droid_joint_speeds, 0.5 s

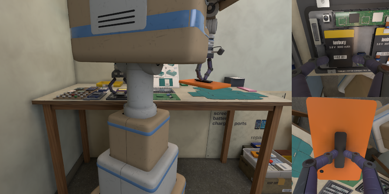R joints 112 19 -116 117 -64 9 36, 333 -165 939, 0 0 -100, -87 50 0, 10, tips 0 -13 144, 0 14 145. L joints 86 45 -120 135 -68 -25 -64, 226 283 823, 0 0 -100, 50 -86 0, 47, tips 0 32 132, 0 -32 132. Torso joints 523. Base. Camera -453 -287 1029, 84 48 -25, 50 -87 1

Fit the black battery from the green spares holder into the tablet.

[0.00, 0.00, 0.00, 0.00, 0.00, 0.00, 0.00, 1.00, 0.000, 0.000, 0.000, 0.000, 0.000, 0.000, -0.04, 0.00, -0.01, -0.04, 0.03, -0.03, -0.05, 0.74, 0.000, 0.000, 0.000, 0.000, 0.000, 0.000, 0.000, 0.000, 0.000, 0.000]
